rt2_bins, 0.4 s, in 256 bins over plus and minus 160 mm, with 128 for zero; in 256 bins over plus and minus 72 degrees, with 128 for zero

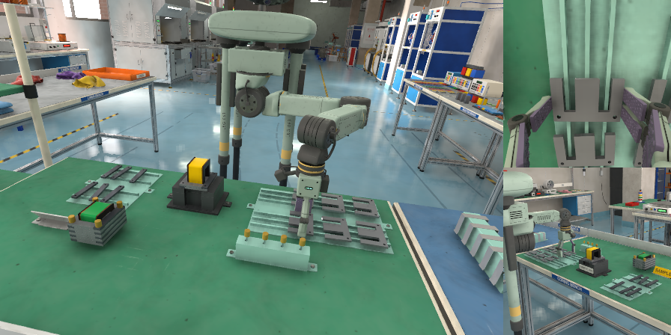R 653 223 18, 0 0 -100, -100 -1 0, 96. Base. Camera 1325 186 466, -90 -14 -42, -18 98 6

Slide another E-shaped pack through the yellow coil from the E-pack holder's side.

0 127 125 142 128 128 128 73 128 128 128
